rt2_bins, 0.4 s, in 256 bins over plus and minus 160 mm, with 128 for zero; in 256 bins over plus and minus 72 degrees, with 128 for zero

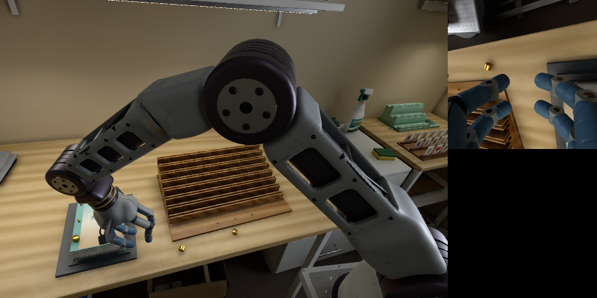R 785 -254 882, -38 -5 -92, 92 -2 -38, 28, tips 18 -22 146, 18 22 147, -18 22 146, -18 -22 147. Base. Camera 693 164 1458, -19 -79 -58, -98 16 10

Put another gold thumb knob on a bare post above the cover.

0 98 125 123 149 128 208 198 128 128 128 128 128 128 128 128 128 128 128 128 128 128 128
